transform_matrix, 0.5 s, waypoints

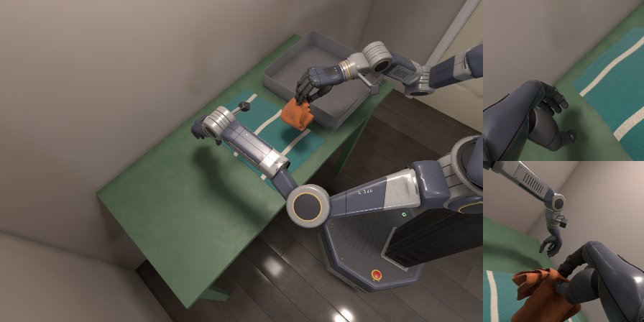R 502 58 1037, 39 42 -82, 56 60 57, 5, tips 16 35 124, 22 55 126, 9 55 128, -13 48 122, -28 49 109. L 711 280 943, 0 0 -100, -96 28 0, 39, tips 15 -20 125, 21 -74 125, 4 -73 125, -13 -74 121, -28 -76 109. Base. Camera 279 609 1707, 34 -35 -87, -81 -58 -8
right matrix: -0.727 0.562 0.394 0.502 0.686 0.596 0.416 0.058 -0.001 0.573 -0.819 1.037; gripper: 0.005; thumb: 0.016 0.035 0.124; index: 0.022 0.055 0.126; middle: 0.009 0.055 0.128; ring: -0.013 0.048 0.122; little: -0.028 0.049 0.109
left matrix: -0.279 -0.960 -0.003 0.711 -0.960 0.279 0.004 0.280 -0.003 0.003 -1.000 0.943; gripper: 0.039; thumb: 0.015 -0.020 0.125; index: 0.021 -0.074 0.125; middle: 0.004 -0.073 0.125; ring: -0.013 -0.074 0.121; little: -0.028 -0.076 0.109
base: 0.000 0.000 0.000

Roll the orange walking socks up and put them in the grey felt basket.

right matrix: -0.596 0.673 0.437 0.554 0.803 0.498 0.329 -0.021 0.004 0.547 -0.837 1.036; gripper: 0.000; thumb: 0.020 0.073 0.104; index: 0.020 0.032 0.115; middle: 0.005 0.040 0.120; ring: -0.013 0.047 0.122
left matrix: -0.271 -0.963 0.005 0.713 -0.963 0.271 0.000 0.270 -0.002 -0.005 -1.000 0.939; gripper: 0.038; index: 0.021 -0.073 0.125
